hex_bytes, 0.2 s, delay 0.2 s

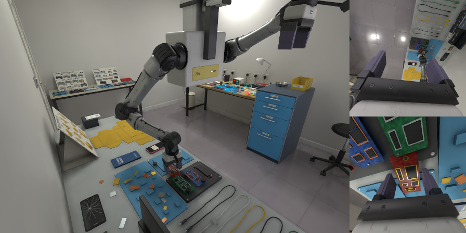R -25 617 712, 0 100 0, -86 0 -50, 62. L 379 14 584, 0 100 0, -80 0 -59, 94. Base. Camera 1449, -1 40 91, 100 2 0

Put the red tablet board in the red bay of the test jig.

806805811800800800578800800800800800800000800800800
